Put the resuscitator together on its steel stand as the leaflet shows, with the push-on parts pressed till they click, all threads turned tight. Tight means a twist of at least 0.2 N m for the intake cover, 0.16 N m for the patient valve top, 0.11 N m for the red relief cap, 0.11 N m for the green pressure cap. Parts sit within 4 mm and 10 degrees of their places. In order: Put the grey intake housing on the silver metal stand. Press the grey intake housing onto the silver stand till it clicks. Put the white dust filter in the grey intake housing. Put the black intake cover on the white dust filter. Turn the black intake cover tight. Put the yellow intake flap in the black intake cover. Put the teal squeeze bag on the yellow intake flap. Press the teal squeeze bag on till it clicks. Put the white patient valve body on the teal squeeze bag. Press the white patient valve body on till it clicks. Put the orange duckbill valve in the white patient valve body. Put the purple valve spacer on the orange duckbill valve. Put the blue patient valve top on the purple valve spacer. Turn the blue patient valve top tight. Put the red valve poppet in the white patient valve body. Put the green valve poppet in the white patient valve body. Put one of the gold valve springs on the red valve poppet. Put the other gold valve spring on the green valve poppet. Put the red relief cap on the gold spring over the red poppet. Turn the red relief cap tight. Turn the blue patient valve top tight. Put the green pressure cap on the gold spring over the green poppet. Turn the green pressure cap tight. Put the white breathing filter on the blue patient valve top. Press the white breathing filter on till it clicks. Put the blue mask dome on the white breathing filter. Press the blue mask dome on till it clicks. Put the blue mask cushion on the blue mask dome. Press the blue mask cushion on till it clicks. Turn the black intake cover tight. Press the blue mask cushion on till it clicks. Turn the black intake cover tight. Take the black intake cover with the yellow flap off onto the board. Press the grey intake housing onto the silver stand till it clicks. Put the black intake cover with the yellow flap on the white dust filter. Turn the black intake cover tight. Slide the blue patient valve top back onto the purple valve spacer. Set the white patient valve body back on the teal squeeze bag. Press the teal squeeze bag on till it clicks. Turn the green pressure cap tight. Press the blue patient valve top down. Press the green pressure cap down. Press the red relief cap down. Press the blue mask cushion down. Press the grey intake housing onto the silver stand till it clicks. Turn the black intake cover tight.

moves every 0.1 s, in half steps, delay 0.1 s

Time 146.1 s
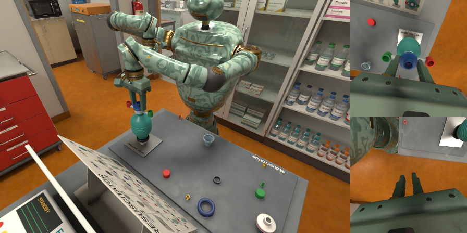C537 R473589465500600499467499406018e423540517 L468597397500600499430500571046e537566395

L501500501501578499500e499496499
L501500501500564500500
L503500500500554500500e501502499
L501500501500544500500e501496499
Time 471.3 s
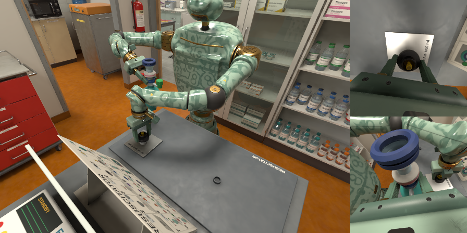C537 R477590438568551447439499421046e418566536 L467640397499600500426499433057e541583393

hold
hold
L501498501500500500496
L501498501500500500509
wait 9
L500496500
L500494500
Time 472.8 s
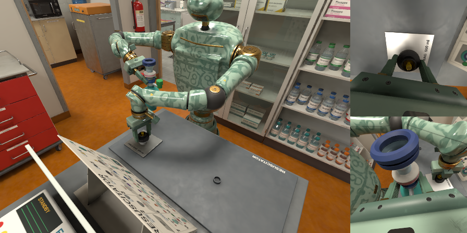C537 R477590438568551447439499421046e418566536 L467640397499600500426499433057e541583393

L501494501500500500509
L501496501
hold
L500496500
hold
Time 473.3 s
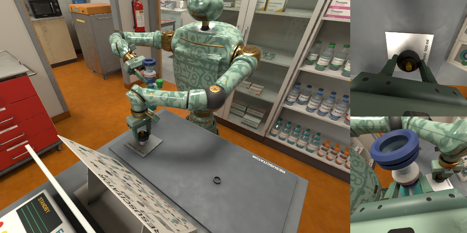C537 R477590438568551447439499421046e418566536 L467639397499600500426499433057e541583393

L501498501
hold
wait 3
L500500500
L500502500
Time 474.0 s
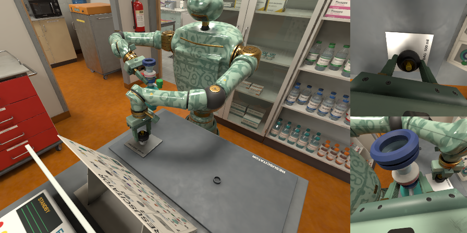C537 R477590438568551447439499421046e418566536 L467639397499600500426499433057e541583393

L501504501
hold
hold
hold
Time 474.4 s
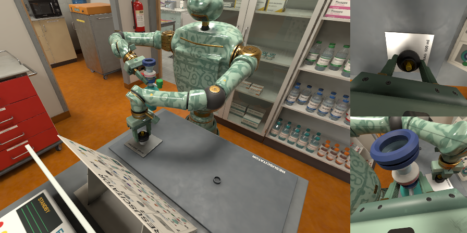C537 R477590438568551447439500421046e418566536 L467640397499600500426499433057e541583393

L500500500500500500510
L500500500500500500507
hold
L501498501
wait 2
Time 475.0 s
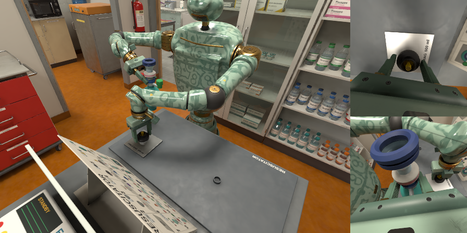C537 R477590438568551447439499421046e418566536 L467640397499600500426499433064e541583393

hold
L501492501
L501484501
L501480501
L501482501
L500488500
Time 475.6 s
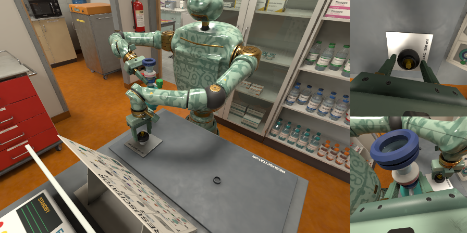C537 R477590438568551447439499421046e418566536 L467637397499600500426499433064e541581393

L500494500
hold
hold
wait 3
L501498501500500500478
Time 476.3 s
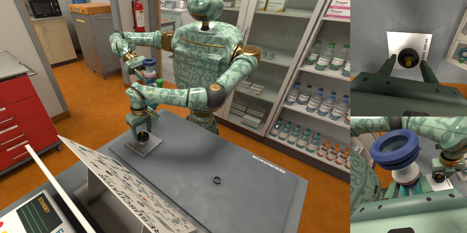C537 R477590438568551447439499421046e418566536 L467636397499600500426499433064e541581393

hold
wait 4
L500500500
L501502501
L501504501
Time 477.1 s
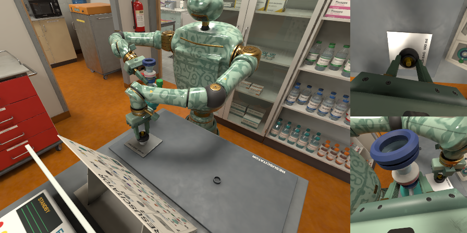C537 R477590438568551447439499421046e418566536 L467636397499600500426499433042e541581393

L501506501
L500506500
hold
hold
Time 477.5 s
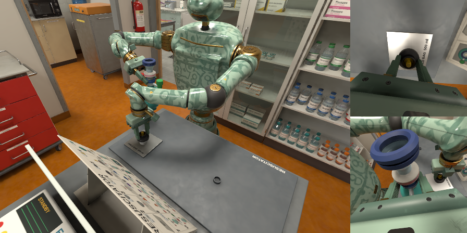C537 R477590438568551447439499421046e418566536 L467637397499600500426499433042e540582393

hold
L500510500501500501500
L500516500
L500522500
L499528499501500499500
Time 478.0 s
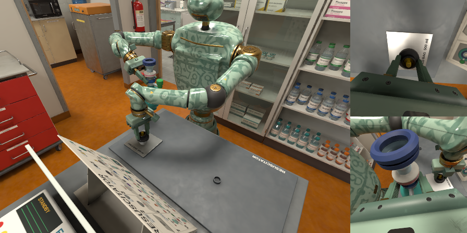C537 R477590438568551447439499421046e418566536 L467637397498600501426499433042e541582393

L499532499
L499532499
hold
hold
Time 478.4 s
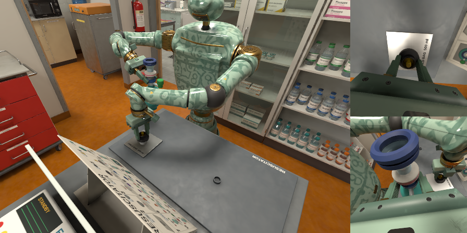C537 R477590438568551447439499421046e418566535 L467638397499600501426500433042e540582394

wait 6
L500524500
L500516500
L500510500500500500500
L501506501
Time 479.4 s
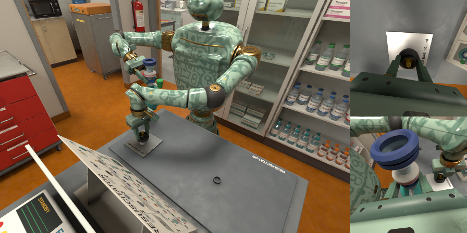C537 R477590438568551447439499421046e418566536 L467638397499600501425500433042e540582393

L501502501
hold
hold
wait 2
L501502501500494500500
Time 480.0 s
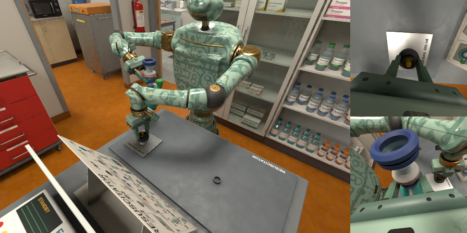C537 R477590438568551447439499421046e418566536 L467637397499600501425500433042e541582393

L501502501500488500500
L501502501500486500500
L500502503501486501500
hold
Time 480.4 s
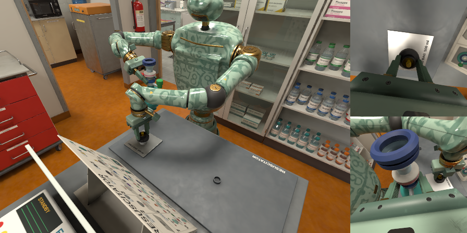C537 R477590438568551447439499421046e418566536 L467637397499600500432500427042e541581393

L501502501500496500500
hold
hold
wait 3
L499502501500506500500
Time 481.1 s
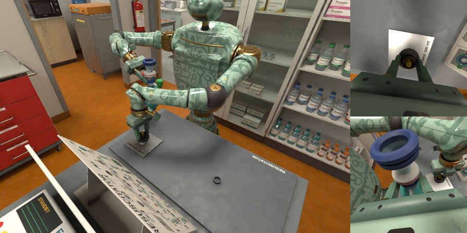C537 R477590438568551447439499421046e418566536 L467637397499600500433499426042e541581393

L499502501500512500500
L501502501500514500500
L501502501500514500500
hold
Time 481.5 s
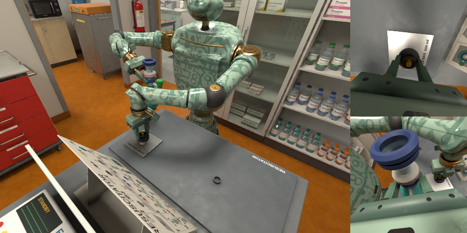C537 R477590438568551447439499421046e418566536 L467637398499600500427500432042e540582393

hold
L500502500
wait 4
L500498500500502503523
L500496500
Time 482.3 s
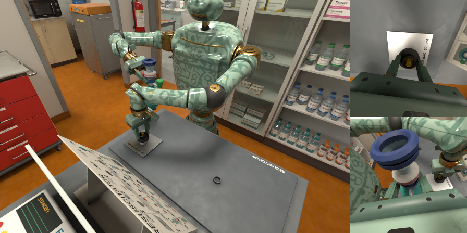C537 R477590438568551447439499421046e418566536 L467637398499600500426500433044e541582393

L501496501500500500500
L501496501
hold
hold
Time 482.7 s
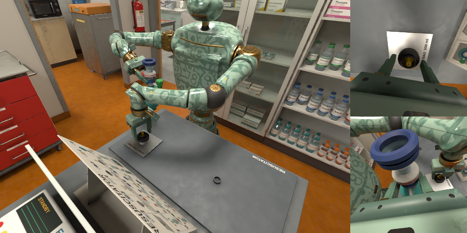C537 R477590438568551447439499421046e418566536 L467637398499600500426499433065e541582393

L500500500500540500500
L501502501500580500500
L501504501499598501500
L501504501499600501500
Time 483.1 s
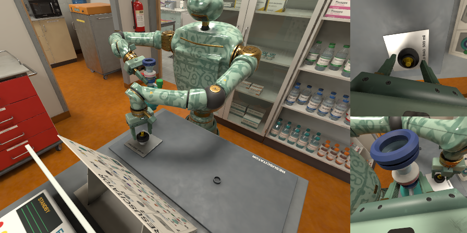C537 R477590438568551447439499421046e418566536 L467637398499600501407499464065e541584393

L501502499499602501500
L501504501500600500500
L501504501499598499500
L501504501500600500500
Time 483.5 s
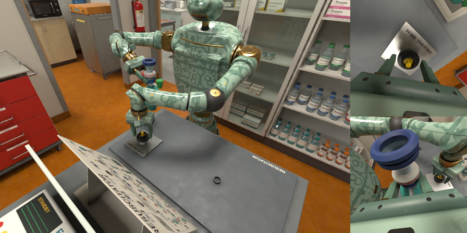C537 R477590438568551447439499421046e418566536 L467638398499600501406499535065e540588395

L500502500499602501500
L503502500499600501500
L501502501499600501500
L501502501500600500500
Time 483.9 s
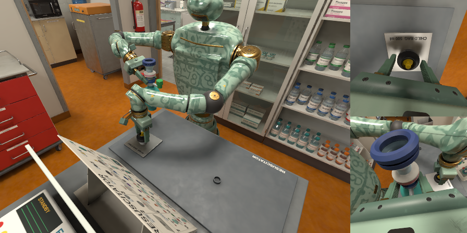C537 R477590438568551447439499421046e418566536 L467639398499600501453499588065e541591396

L501504501500600500500
L501504501500594500500
L500502500499560501500
hold
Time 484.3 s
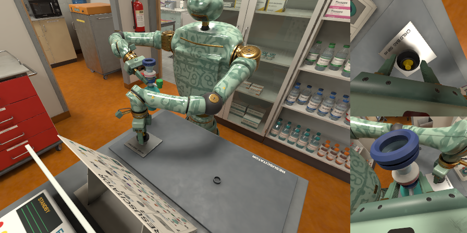C537 R477590438568551447439499421046e418566536 L467640398499600501519499598065e540593397

hold
L501498501500500500500
hold
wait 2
L501500501499500499460
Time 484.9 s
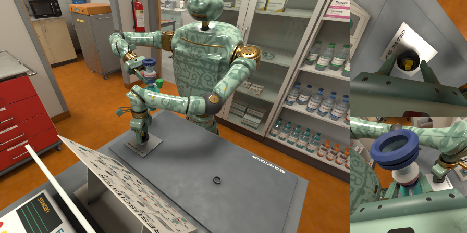C537 R477590438568551447439499421046e418566536 L467640398498600500523500597065e540593397

L501500501499500499460
L501500501500500500460
L501500501500500500490
L501500501500500500490
L501500501500500500490
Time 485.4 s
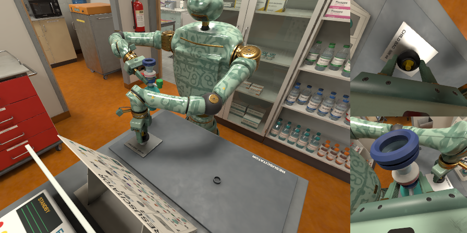C537 R477590438568551447439500421046e418566536 L467640398499600500523500597057e540593397

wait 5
L501506501501500499500
L500512500
L500516500
L500520500501496499500
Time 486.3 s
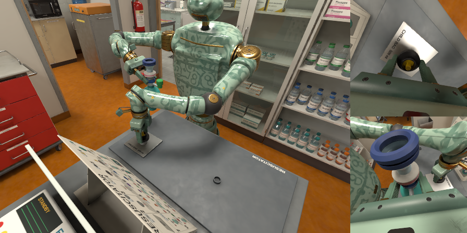C537 R477590438568551447439499421046e418566536 L467640398499600500523500597057e540593398

L500522500501484499500
L501522499501468499500
L501522499501454499500
L501520499500444497500
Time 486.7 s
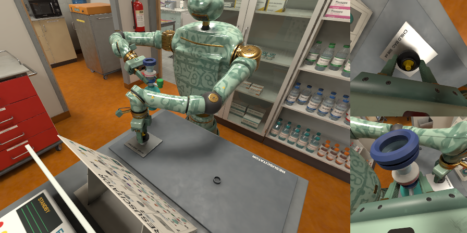C537 R477590438568551447439499421046e418566536 L467640398499600501509499600057e540592398

L501520499499438499500
L501520499500436500500
L501520499500438500500
L501518499501442499500
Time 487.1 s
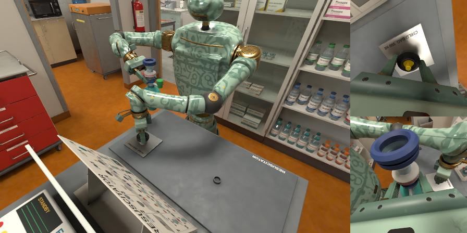C537 R477590438568551447439499421046e418566536 L467640398499600500467499595057e540592397

L501518499500462497500
hold
L501518499500494500500
hold
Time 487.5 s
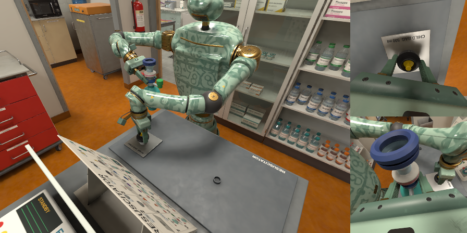C537 R477590438568551447439499421046e418566536 L467640398500600501448499586057e540591397

hold
hold
hold
L501518499500456497500
L501518499500412497500e503494497
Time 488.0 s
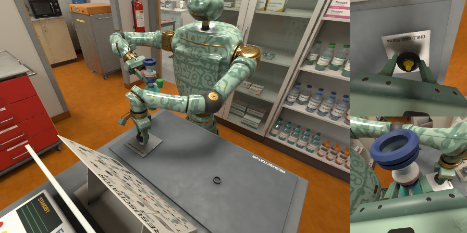C537 R477590438568551447439499421046e418566536 L467640397500600501439499580057e540591397

L501518499499392499500e504492493
L501516499500390500500e503494494
L501516499499390499500e503496497
L501516501499390499500e500494497
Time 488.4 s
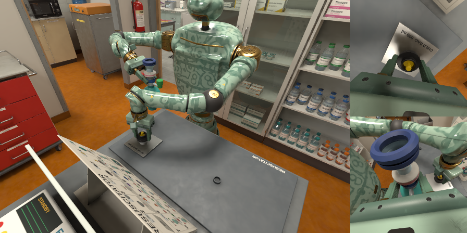C537 R477590438568551447439499421046e418566536 L467640397500600501401499515057e540588395

L501516501499390499500
L501514499501390499500
L500514500501390499500
L501514499500388500500
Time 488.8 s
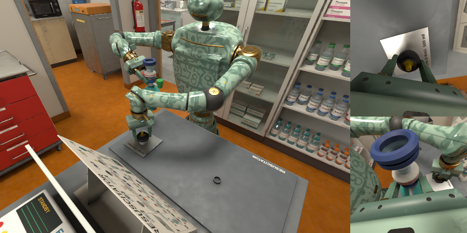C537 R477590438568551447439499421046e418566536 L467641397500600501419500442057e540585394

L500514500500388500500
L500514500501390499500
L501514499500392497500
L500512500500390497500
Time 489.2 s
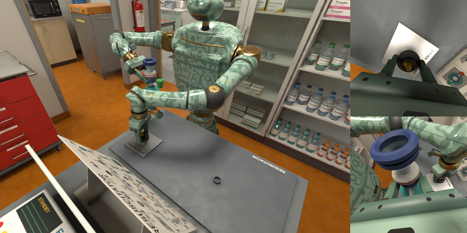C537 R477590438568551447439499421046e418566536 L467641397499600501483500401057e540583393

L500512500501390499500
L501512499500394500500
L500512500500412500500
L500512500500432500500
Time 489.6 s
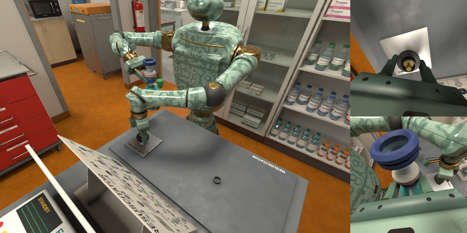C537 R477590438568551447439499421046e418566536 L467641398500600501553501415057e540580393

L501512499500460500500
hold
hold
hold
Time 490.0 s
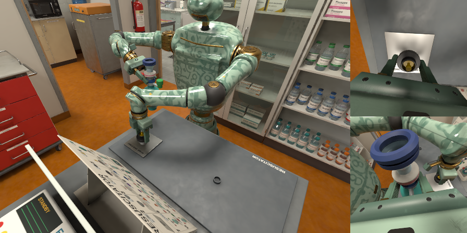C537 R477590438568551447439499421046e418566536 L467641398500600501566501425057e540579393

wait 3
L500508500
L501506501
L501502501
L501500501
L501500501499500501500
hold
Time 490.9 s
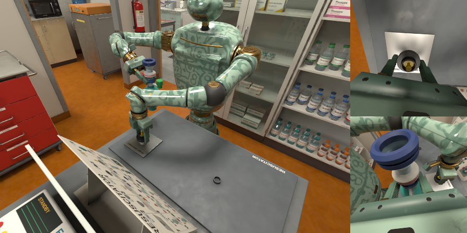C537 R477590437568551447439499421046e418566535 L467641398500600501567501426057e540579392

hold
hold
L501500501500500500510
L501500501500500500508
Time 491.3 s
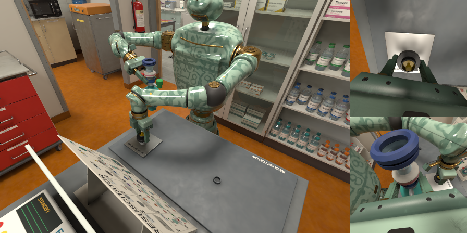C537 R477590438568551447439499421046e418566536 L467641398499600500567501426059e540579392

hold
hold
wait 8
L501482499499500499500
L501470499499508499500
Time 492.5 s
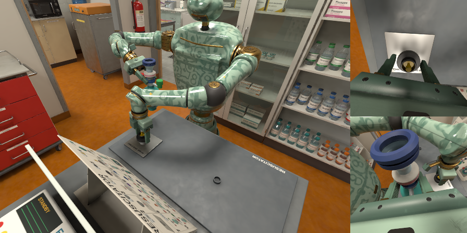C537 R477590438568551447439499421046e418566536 L467641398499600500567501426065e540578392

L500474500500546500500
L500490500500586500500
L500500500500608500500
L501500501500612500500
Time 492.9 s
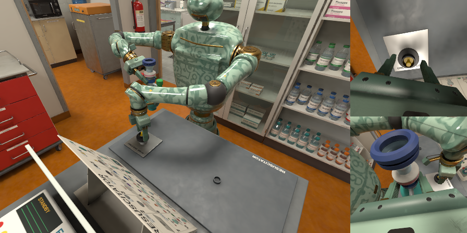C537 R477590438568551447439499421046e418566536 L467637397499600500531500405065e540579392

L501500501499614499500
L501500501499614499500
L501500501501614499500
L500498500501612499500
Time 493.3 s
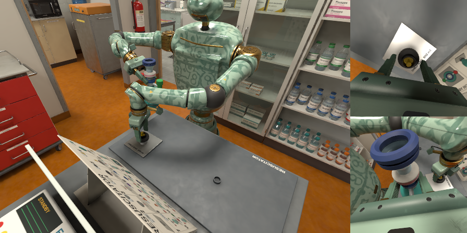C537 R477590438568551447439499421046e418566536 L467637397500600500452500412065e540583393

L500500500500612500500
L503500500500614500500
L503500500500614500500
L500498500500612500500
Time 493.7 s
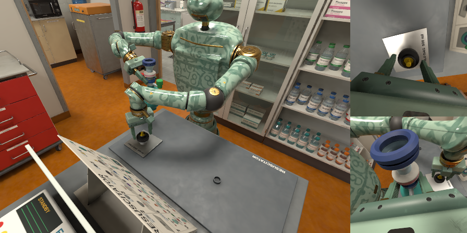C537 R477590438568551447439499421046e418566536 L467637397500600500403500475065e540587395

L500498500500614500500
L501498501500612500500
L501500501500614500500
L501500501500614500500
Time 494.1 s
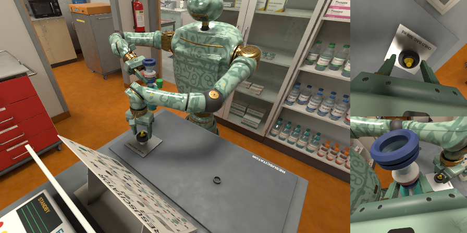C537 R477590438568551447439499421046e418566536 L467636397500600500416500554065e540590396

L501498501500614500500
L501498501500612500500
L500500500500614500500
L500500500500606500500
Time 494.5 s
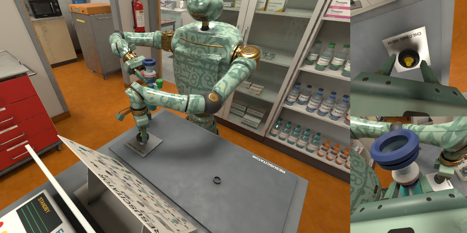C537 R477590438568551447439499421046e418566536 L467637397500600500482500598065e539592398

L501500501500568500500
L501498501500526500500
hold
hold
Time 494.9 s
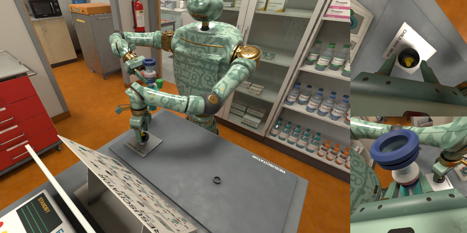C537 R477590438568551447439499421046e418566536 L467637397500600500523500597065e539593398

hold
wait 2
L500498500500500500476
hold
hold
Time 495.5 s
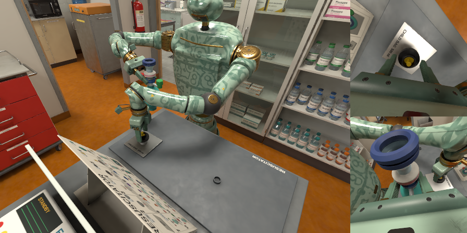C537 R477590438568551447439499421046e418566536 L467636397500600500523500597041e539593398

L501500501
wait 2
L501500501
L500502503
L500504503
L500506503
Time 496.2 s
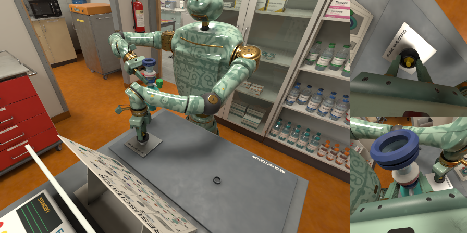C537 R477590438568551447439499421046e418566536 L467637398500600500523500597041e539594398

hold
L501504501
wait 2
L500510500501500499500
L500514500
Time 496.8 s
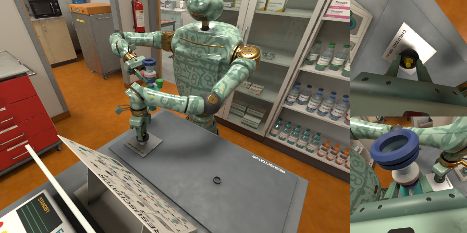C537 R477590438568551447439499421046e418566536 L467637398500600500523500597041e539594399

L499522499
L499528499501500499500
L499534499
L500538497503498497500
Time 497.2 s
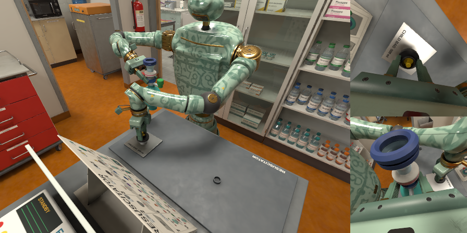C537 R477590438568551447439499421046e418566535 L467637398500600500523500597041e538593399

L500540497503488497500
L499540499501474499500
L499540499501462499500
L499540499501452499500
